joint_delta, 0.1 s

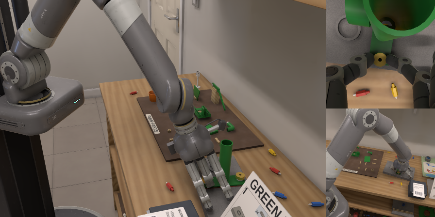R joints 3 34 -6 108 29 32 9, 657 -26 61, 29 18 -94, 55 -84 1, 19, tips 0 -23 175, 30 103 174, 0 19 177, -30 106 171. Torso joints 739. Camera 818 -793 675, -31 83 -46, 94 35 0

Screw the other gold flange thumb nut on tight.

R496499497501501498507504t500497500i500503498m500502500r500502499
